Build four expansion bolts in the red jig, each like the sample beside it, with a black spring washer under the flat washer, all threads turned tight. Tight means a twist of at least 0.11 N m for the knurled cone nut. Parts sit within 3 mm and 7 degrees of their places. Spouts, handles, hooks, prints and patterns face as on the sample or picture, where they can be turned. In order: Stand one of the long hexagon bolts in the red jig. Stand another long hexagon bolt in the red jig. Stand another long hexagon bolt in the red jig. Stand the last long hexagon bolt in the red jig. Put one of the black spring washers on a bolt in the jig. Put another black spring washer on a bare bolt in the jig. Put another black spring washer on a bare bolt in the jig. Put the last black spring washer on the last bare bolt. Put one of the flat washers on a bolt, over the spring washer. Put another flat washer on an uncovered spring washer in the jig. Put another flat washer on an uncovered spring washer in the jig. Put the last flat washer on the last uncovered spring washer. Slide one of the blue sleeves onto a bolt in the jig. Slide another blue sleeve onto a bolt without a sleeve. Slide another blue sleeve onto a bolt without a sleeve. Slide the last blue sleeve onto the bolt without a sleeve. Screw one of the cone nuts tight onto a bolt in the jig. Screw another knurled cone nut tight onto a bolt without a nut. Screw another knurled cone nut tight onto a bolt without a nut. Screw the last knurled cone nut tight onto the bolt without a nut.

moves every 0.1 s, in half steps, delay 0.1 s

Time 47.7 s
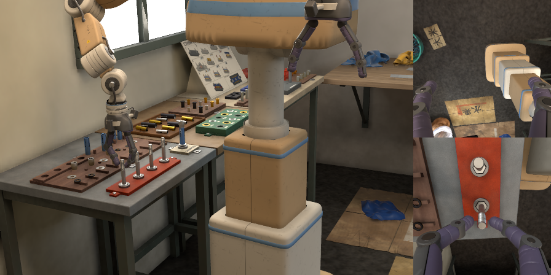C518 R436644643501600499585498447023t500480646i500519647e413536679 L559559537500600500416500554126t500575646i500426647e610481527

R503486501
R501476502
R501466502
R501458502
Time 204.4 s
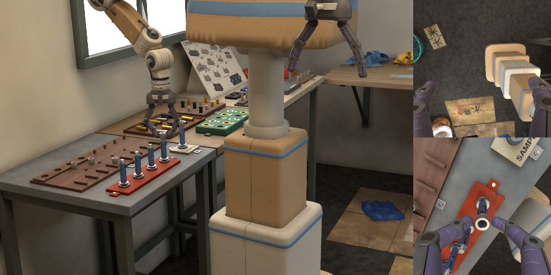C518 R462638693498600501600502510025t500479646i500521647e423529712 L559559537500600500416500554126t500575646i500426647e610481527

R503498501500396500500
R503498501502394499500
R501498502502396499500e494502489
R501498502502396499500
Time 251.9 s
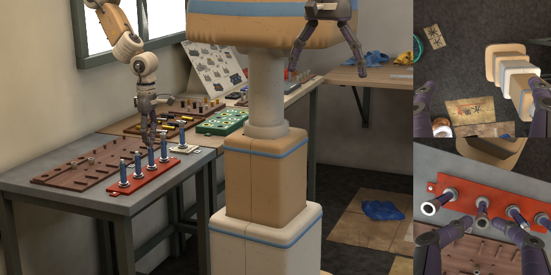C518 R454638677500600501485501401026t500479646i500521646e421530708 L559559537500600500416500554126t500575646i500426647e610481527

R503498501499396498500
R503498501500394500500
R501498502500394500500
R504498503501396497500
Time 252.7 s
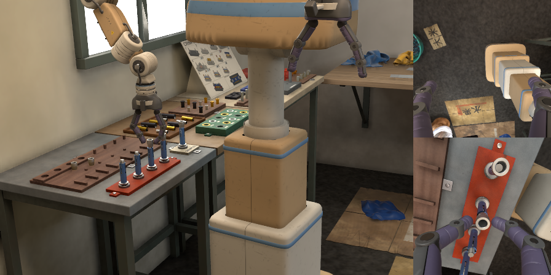C518 R453638677501600502599499486026t500479646i500521646e420530706 L559559537500600500416500554126t500575646i500426647e610481527

R503496501499398498500
R501496502499398498500
R501498502499398498500
R503498501499398498500
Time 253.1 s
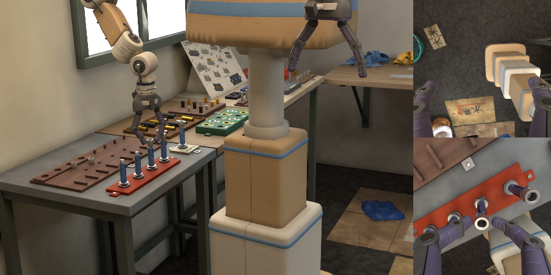C518 R454638677501600502580498560026t500479646i500521646e419530706 L559559537500600500416500554126t500575646i500426647e610481527

R503498501499398498500
R503498501499398498500
R501498502499396498500
R501498502497394499500
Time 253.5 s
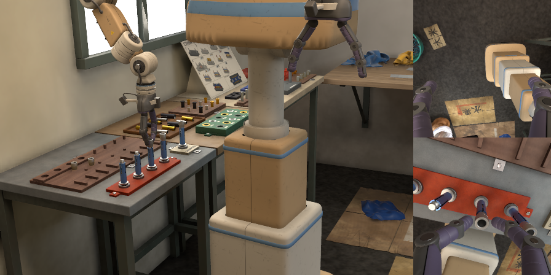C518 R454638677501600502516498599026t500479646i500521646e419530705 L559559537500600500416500554126t500575646i500426647e610481527

R501498502497396499500
R504498503500396500500e494500489
R503498501500396500500
R502498499499406498500
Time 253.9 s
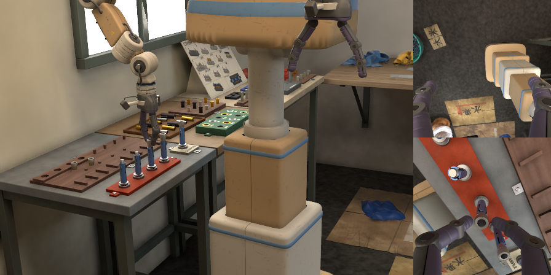C518 R454638677500600501441499581026t500479646i500521646e418529704 L559559537500600500416500554126t500575646i500426647e610481527

R501498502499440498500
R502498504500478500500
hold
hold
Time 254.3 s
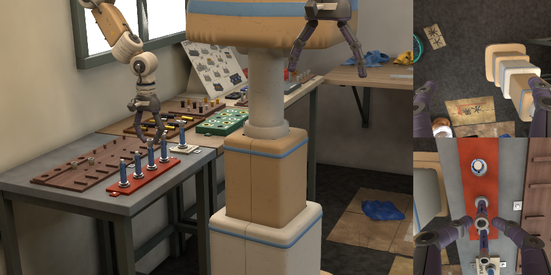C518 R454638677500600502416500555026t500479646i500521646e418529704 L559559537500600500416500554126t500575646i500426647e610481527

Rt500504500i500495500
hold
Rt500504500
Rt500504500i500495500
Rt500501500i500498500
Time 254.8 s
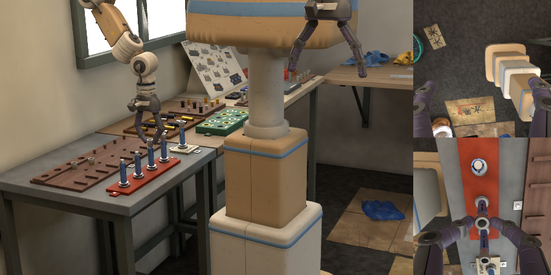C518 R454638677500600502416500555018t500483646i500517647e418529704 L559559537500600500416500554126t500575646i500426647e610481527

Rt500503499i500493498
R501498502500506500500t500505498i500492497
R501498502500542500500t500506498i500491497
R503498501501582502500t500506498
R503498501501602502500
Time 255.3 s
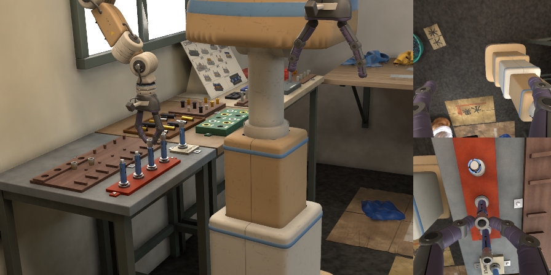C518 R454638677501600502424500565016t500483646i500516647e418529704 L559559537500600500416500554126t500575646i500426647e610481527

R503498501499602503500
R501498502499602503500
R501496502501606502500
R501498502501602502500
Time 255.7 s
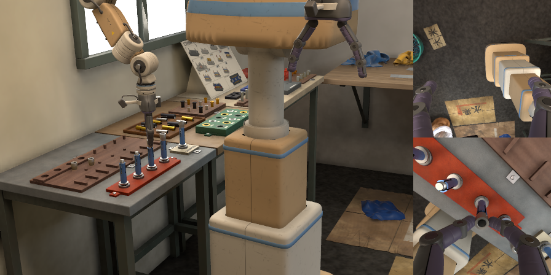C518 R454638677500600501492499600016t500483646i500515647e419529705 L559559537500600500416500554126t500575646i500426647e610481527

R503498501501602502500
R503498501501604502500
R503498501501604502500
R501498502501604502500
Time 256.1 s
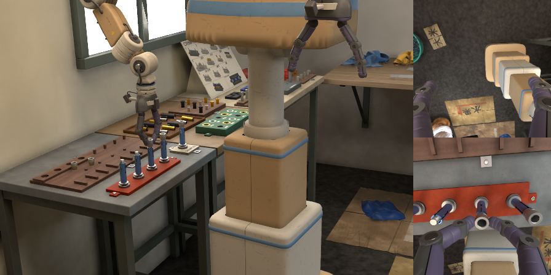C518 R454638677501600502564498577016t500483646i500516647e419530706 L559559537500600500416500554126t500575646i500426647e610481527

R503498501501606502500
R503498501501604502500
R503498501499604503500
R501498502499602503500
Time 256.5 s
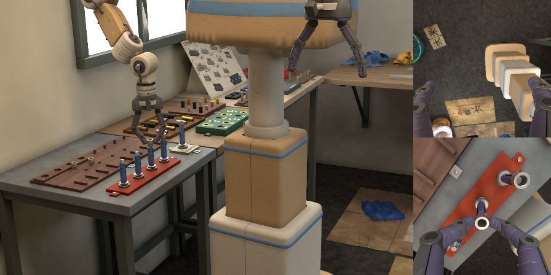C518 R454638677501600502600499508016t500483646i500516647e420530706 L559559537500600500416500554126t500575646i500426647e610481527

R501498502501604502500
R501498502501602502500e498500496
R503498501501604502500
R503498501501604502500
